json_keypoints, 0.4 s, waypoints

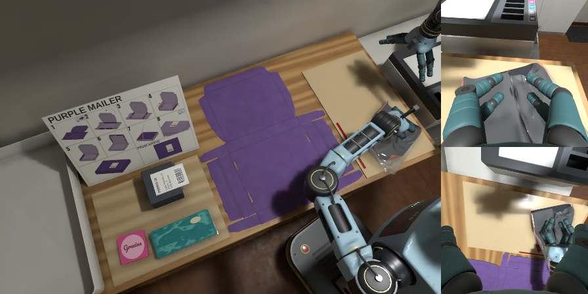R 501 -373 200, 0 0 -100, -100 2 0, 112, tips 18 -94 113, 19 92 114, -19 93 114, -19 -93 114. L 343 -321 41, -10 -76 -64, -99 12 1, 35, tips 18 26 131, 19 -26 131, -19 -26 131, -19 30 132. Base. Camera 310 518 1030, 31 -21 -93, -56 -83 0
{"right": {"points": [501.2, -373.2, 320.0, 567.0, -374.0, 200.0, 435.3, -371.4, 200.0], "thumb": [18.1, -93.5, 113.5], "index": [18.6, 92.4, 114.4], "middle": [-18.6, 92.6, 114.2], "ring": [-18.6, -93.5, 113.5]}, "left": {"points": [354.9, -229.2, 117.4, 315.6, -317.5, 41.2, 370.2, -324.4, 40.9], "thumb": [18.5, 25.6, 131.2], "index": [18.6, -25.6, 131.1], "middle": [-18.6, -25.8, 130.9], "ring": [-18.6, 30.1, 131.8]}, "base": [0.0, 0.0, 0.000]}

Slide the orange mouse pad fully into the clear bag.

{"right": {"points": [501.3, -373.4, 319.8, 567.2, -374.2, 199.8, 435.5, -371.6, 199.8], "thumb": [18.1, -94.6, 112.4], "index": [18.6, 94.3, 112.5], "middle": [-18.6, 94.3, 112.6], "ring": [-18.6, -94.3, 112.3]}, "left": {"points": [354.8, -229.1, 142.3, 316.2, -317.6, 66.1, 369.7, -324.3, 65.9], "thumb": [18.5, 25.5, 131.5], "index": [18.6, -26.9, 131.4], "middle": [-18.6, -25.6, 131.0], "ring": [-18.6, 24.9, 131.6]}, "base": [0.1, -0.3, 0.000]}
